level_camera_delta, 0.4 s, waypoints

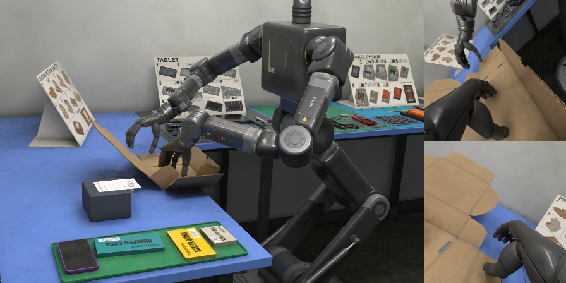R -226 580 1909, -20 93 -31, -89 -30 -35, 59, tips 15 10 124, 21 84 125, 4 84 125, -12 85 122, -27 87 109. L -90 606 1711, -14 99 -5, 44 2 -90, 77, tips 15 1 124, 21 -91 125, 4 -92 125, -12 -93 122, -28 -94 108. Base. Camera 623, 1 28 96, 100 -4 0

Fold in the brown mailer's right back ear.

R513512458500500500500t500499500i500499500m500500500r500500500l500500501 L502513498499500499499t500497501i501498500m500500500r500500500l500500500 B500500500
